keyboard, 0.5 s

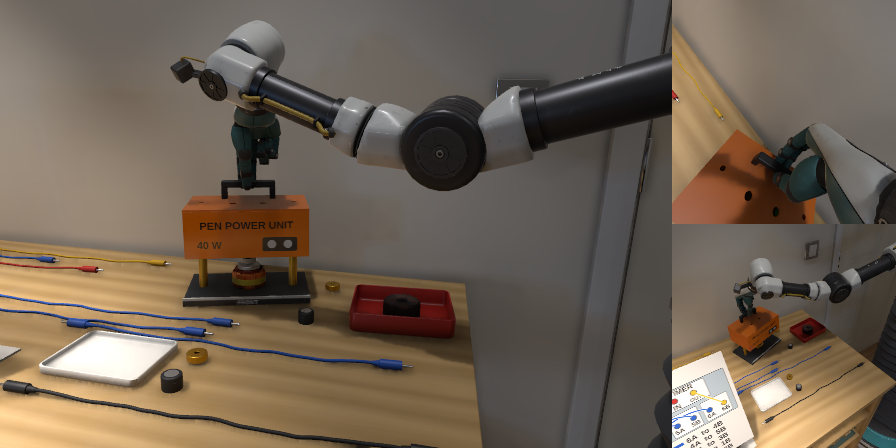R -147 132 842, 0 100 -2, -13 2 99, 7, tips 15 35 124, 22 58 126, 7 58 125, -10 43 56, -22 42 51. Base. Camera 1138, 1 23 97, 100 -3 0

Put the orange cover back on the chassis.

> f32 x7
